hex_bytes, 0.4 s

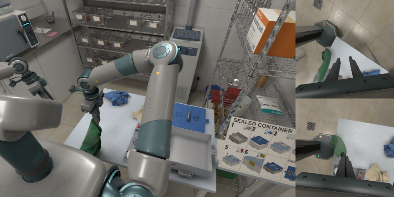R -252 673 566, -5 100 1, 25 0 97, 2. L -512 668 664, 33 94 -7, -42 21 88, 35. Base. Camera 912, 1 68 74, 100 -2 0

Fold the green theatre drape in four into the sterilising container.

7E89D19607FF859803F998187B78AF7818806B8B93800800800
